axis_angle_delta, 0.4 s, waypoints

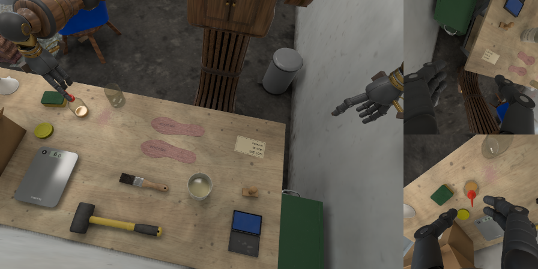R 496 -565 223, 3 0 -100, 42 91 1, 50, tips 0 -35 145, 23 32 146, 0 32 146, -23 100 132. L 460 439 322, 13 -23 -97, 30 -92 25, 94, tips 0 57 145, 23 -55 147, 0 -55 147, -23 -55 147. Camera 915 24 936, -42 -4 -91, -20 98 4

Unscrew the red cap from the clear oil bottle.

right position: 0.0 -0.1 0.0; rotation: 0.17 -0.17 -0.97 0.2; gripper: 5.2; thumb: 0.0 -0.1 0.0; index: 0.0 0.2 0.0; middle: 0.0 0.2 0.0; ring: 0.0 0.3 -0.3
left position: 2.0 -0.3 -1.2; rotation: -0.76 -0.26 0.60 9.3; gripper: 9.5; thumb: 0.0 0.0 0.0; index: 0.0 0.0 0.0; middle: 0.0 0.0 0.0; ring: 0.0 0.0 0.0
